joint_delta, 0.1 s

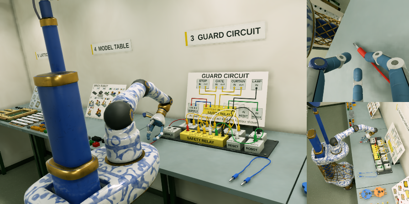R joints -30 78 -24 48 34 107 7, 452 210 788, -77 -2 -64, 64 1 -77, 30, tips 0 -23 147, 20 12 147, -20 11 147. Torso joints 499. Base. Camera -554 -710 1322, 74 63 -24, 63 -77 -12

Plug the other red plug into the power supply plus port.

R489493501530498480491501i500500500m500501500 B500500500
